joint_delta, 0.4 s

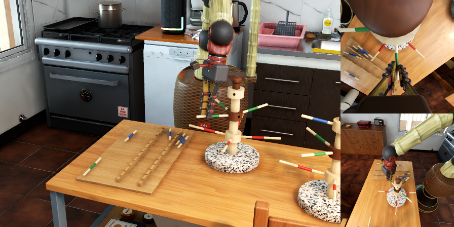R joints -11 18 26 77 -9 55 -113, 681 86 215, 9 -11 -99, 78 63 0, 8. Torso joints 177. Base. Camera 2093 287 795, -90 -21 -38, -23 97 0

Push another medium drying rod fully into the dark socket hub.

R490492504509498496510492 B500500500
